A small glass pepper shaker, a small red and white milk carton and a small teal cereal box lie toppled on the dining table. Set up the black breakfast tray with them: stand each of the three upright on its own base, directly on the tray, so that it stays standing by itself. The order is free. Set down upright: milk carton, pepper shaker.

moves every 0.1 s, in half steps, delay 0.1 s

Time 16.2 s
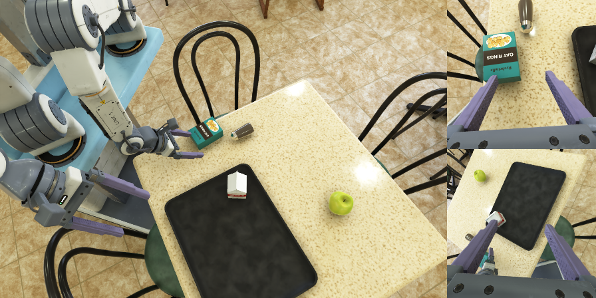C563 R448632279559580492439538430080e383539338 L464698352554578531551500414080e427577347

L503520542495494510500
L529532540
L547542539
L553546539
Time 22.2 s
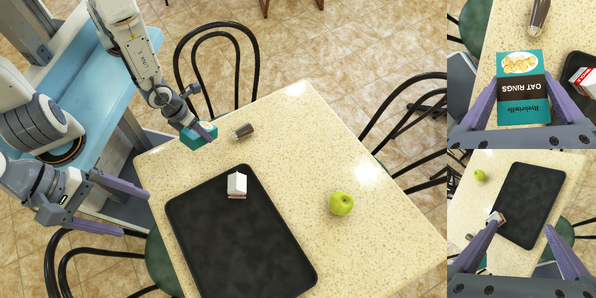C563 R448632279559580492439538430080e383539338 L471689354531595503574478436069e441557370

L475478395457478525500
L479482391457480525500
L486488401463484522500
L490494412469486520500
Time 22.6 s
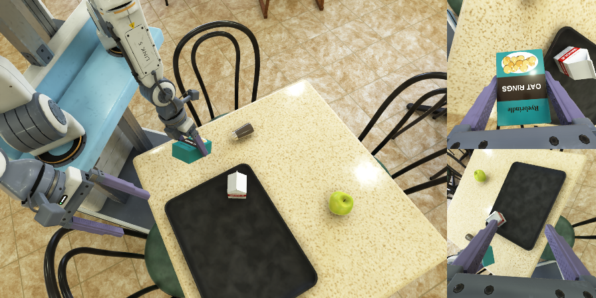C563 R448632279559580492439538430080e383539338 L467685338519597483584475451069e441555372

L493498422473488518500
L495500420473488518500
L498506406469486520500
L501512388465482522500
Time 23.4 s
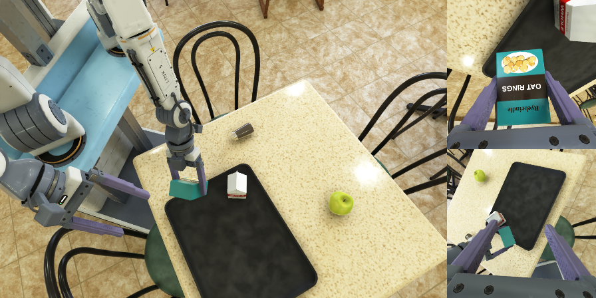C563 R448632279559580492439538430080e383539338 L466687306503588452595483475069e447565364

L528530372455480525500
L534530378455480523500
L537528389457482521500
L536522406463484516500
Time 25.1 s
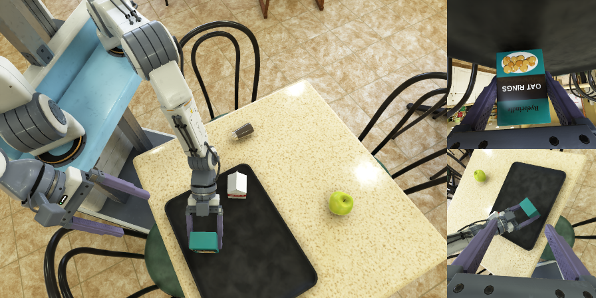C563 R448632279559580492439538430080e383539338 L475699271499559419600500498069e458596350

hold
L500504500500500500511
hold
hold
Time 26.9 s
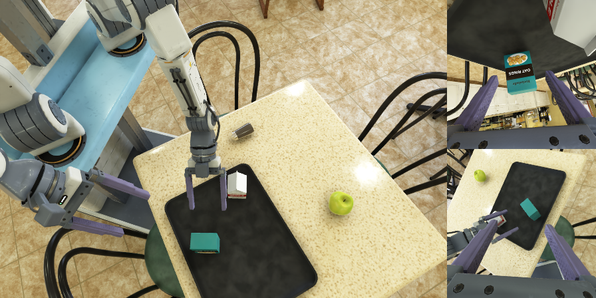C563 R448632279559580492439538430080e383539338 L478686297502570429599489492080e460576362

L527450580540514465500
L527456580540514465500
L527464578540512465500
L527470578540512467500
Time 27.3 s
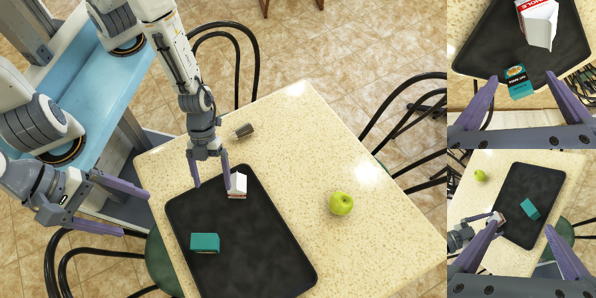C563 R448632279559580492439538430080e383539338 L482679310511582444595474481080e453563371

L525478575540512467500
L524484569538512472500
L522490561534510474500
L520496559533510476500
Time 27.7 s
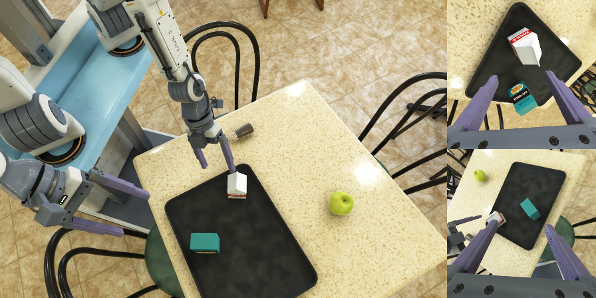C563 R448632279559580492439538430080e383539338 L486675321523589461587464468080e448556376

L520502561535510476500
L522506565538512474500
L524510567542512473500
L524516569544514473500
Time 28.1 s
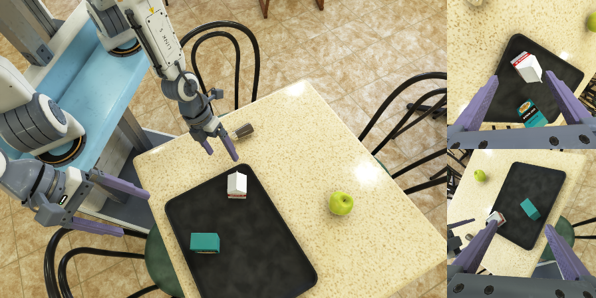C563 R448632279559580492439538430080e383539338 L490675331533591477580460455080e445555376

L522522569545514475500
L522526567545514475500
L522530565545514477500
L522532563547516477500
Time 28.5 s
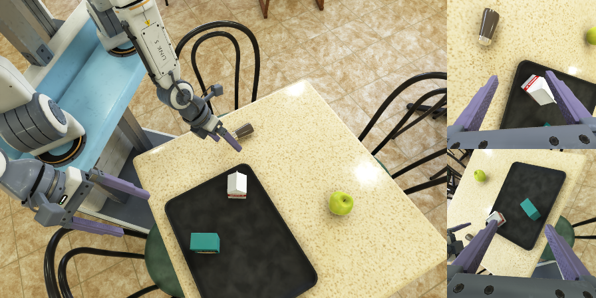C563 R448632279559580492439538430080e383539338 L493679342545589496570462440080e445557373

L522534563547516479500
L522536561547516481500
L520540559547516481500
L522542559547518481500
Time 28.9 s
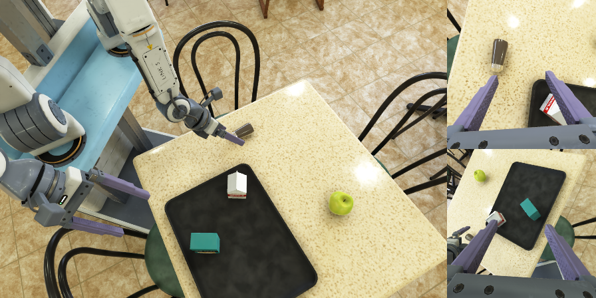C563 R448632279559580492439538430080e383539338 L497685352555582514561472425080e447563366

L520544557547518481500
L520542557545520483500
L517542553543518483500
L517538547539518485500
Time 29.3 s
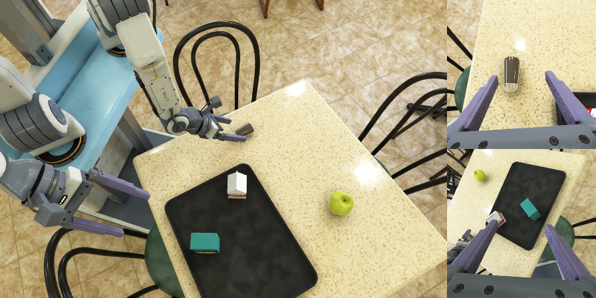C563 R448632279559580492439538430080e383539338 L500692361565571528550487415080e450573358

L512530537529514490500
L510520525522510493500
L505512514
hold
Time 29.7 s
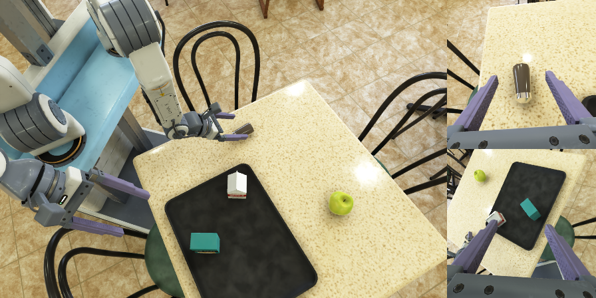C563 R448632279559580492439538430080e383539338 L502696367571562533543499410080e453583353

hold
hold
L506510502500498500500
L512522503500498500492
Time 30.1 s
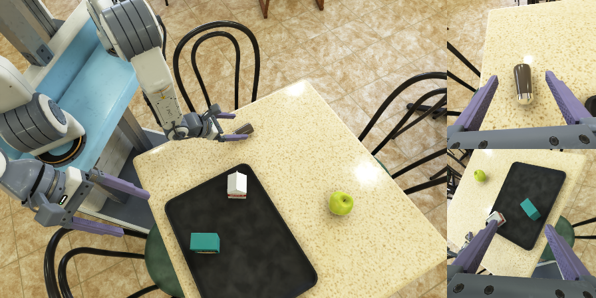C563 R448632279559580492439538430080e383539338 L502697367571561534543500410080e453585352

L523538509500496500500
L527548512500496500492
L529550512
L525544510
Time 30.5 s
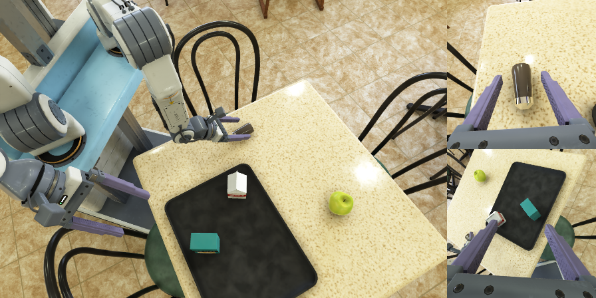C563 R448632279559580492439538430080e383539338 L506703368571561536545500411065e456589351

L519534509
L512522505
L506512504
L502506502500500500492
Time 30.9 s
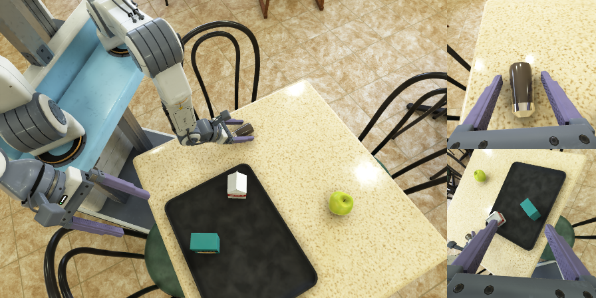C563 R448632279559580492439538430080e383539338 L509708370571561536545500411065e460595351

hold
L500500500500500500492
L500498500
L500498500500500500492
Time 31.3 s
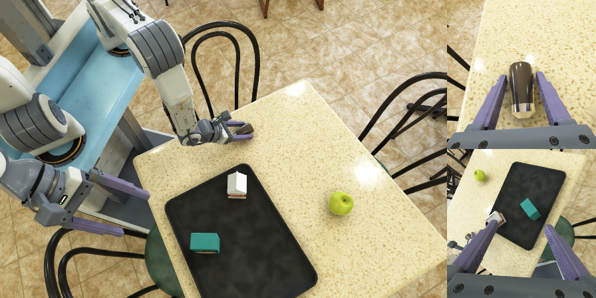C563 R448632279559580492439538430080e383539338 L509708370571561536545500411049e461596351

hold
L500498500500500500492
hold
hold
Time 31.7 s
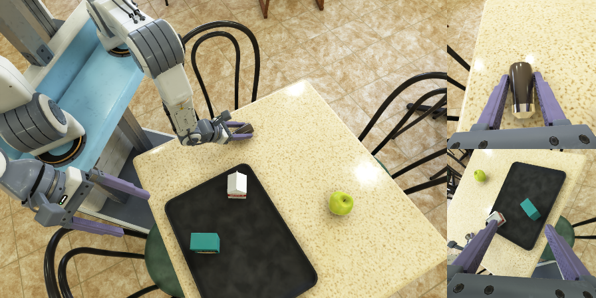C563 R448632279559580492439538430080e383539338 L509708370571561536545500411041e461596351

L500500500
L500498500
L500484500
L498468498498500500500
L490456495494498504500
L477450489489496509500
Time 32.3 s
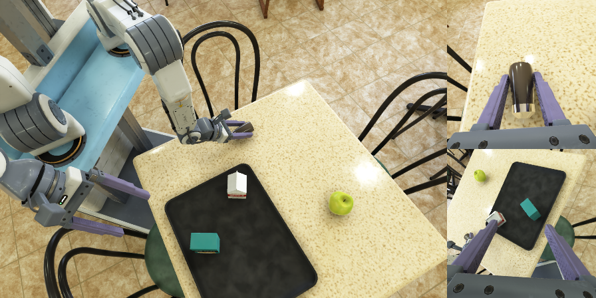C563 R448632279559580492439538430080e383539338 L509705370570561535545500411040e460594352

L459454481481492515500
L442460474471488522500
L432466466465484524500
L429468462462482526500
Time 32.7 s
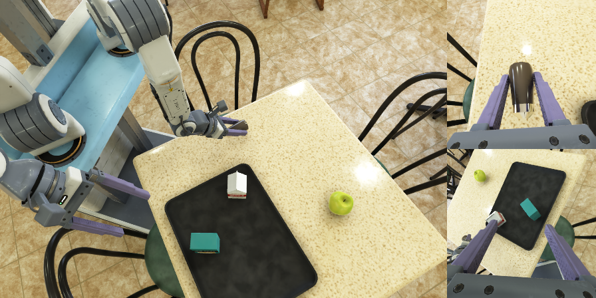C563 R448632279559580492439538430080e383539338 L502698366563571531549494413040e456582355

L429470458460482529500
L431474454460482529500
L433476452460482529500
L435480450460482529500
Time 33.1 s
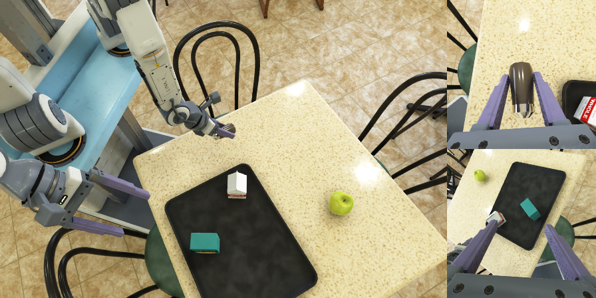C563 R448632279559580492439538430080e383539338 L491694360549585520559484421040e451570361

L438482446460480529500
L442484444460480529500
L446488437460480529500
L450492433460480531500
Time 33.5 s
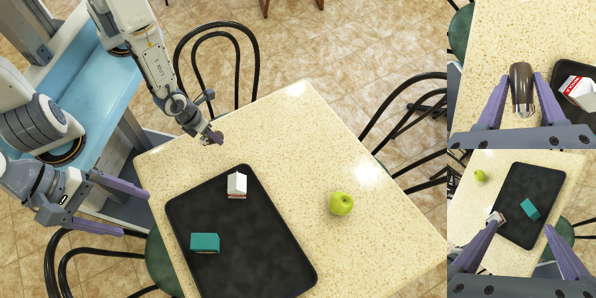C563 R448632279559580492439538430080e383539338 L481691351534594504570477432040e447562367

L453496429460482531500
L455500425462482530500
L459504420462482532500
L460508414462482532500
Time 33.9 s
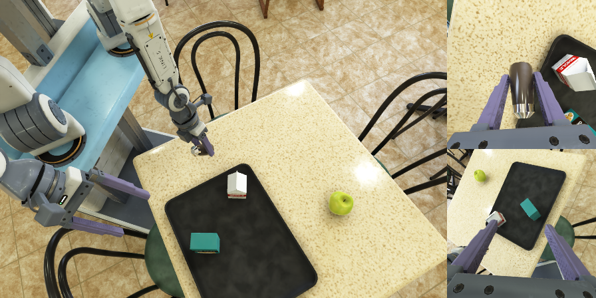C563 R448632279559580492439538430080e383539338 L474691340519597486580477445040e447560370

L466510410462482532500
L470514404462482532500
L474516399462482532500
L475520395462482532500
